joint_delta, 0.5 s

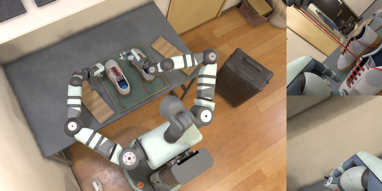R joints 115 41 83 122 38 41 34, 550 -6 1097, 42 87 -26, 90 -44 0, 0, tips 12 36 105, 14 43 105, 5 38 54, -8 36 48. L joints 99 37 85 74 42 -36 -108, 587 89 931, 5 -29 -96, -26 92 -29, 9, tips 13 -24 104, 13 -54 106, 5 -37 63, -8 -34 56. Torso joints 638. Base. Camera -30 280 2260, 27 -23 -94, -51 -86 6

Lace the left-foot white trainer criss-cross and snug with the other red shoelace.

R502573490563482496473500t502510496i502490496m500500500r500499501 L500500500501500501501499t500500500i500500500m500499500r500500500
